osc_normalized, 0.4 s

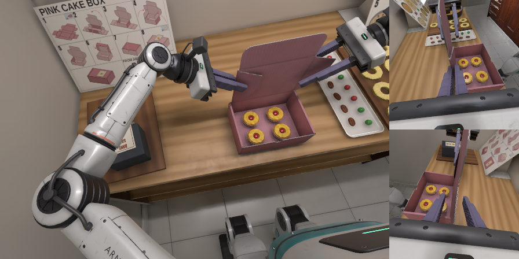R 525 -81 162, 0 82 -57, 100 0 0, 48. L 523 94 167, -1 -82 -57, -100 1 1, 6. Base. Camera 209 248 627, 41 0 -91, -17 -98 -8

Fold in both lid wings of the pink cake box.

[0.011, -0.437, 0.000, 0.000, 0.000, 0.000, 0.25, 0.000, 0.000, 0.000, 0.000, 0.000, 0.000, 0.90, 0.000, 0.000, 0.000]
